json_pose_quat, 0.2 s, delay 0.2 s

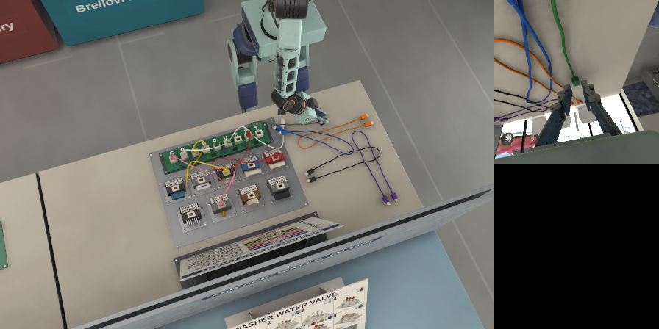R 390 50 38, 7 64 -77, -99 11 0, 24. Base. Camera 1022 -540 1550, -33 15 -93, 34 94 3
{"arm": {"position": [0.390, 0.050, 0.038], "rotation": [0.254, -0.627, 0.699, 0.230], "gripper": 0.024}, "base": [0.000, 0.000, 0.000]}

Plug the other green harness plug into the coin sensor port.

{"arm": {"position": [0.390, 0.051, 0.029], "rotation": [0.254, -0.627, 0.700, 0.229]}}
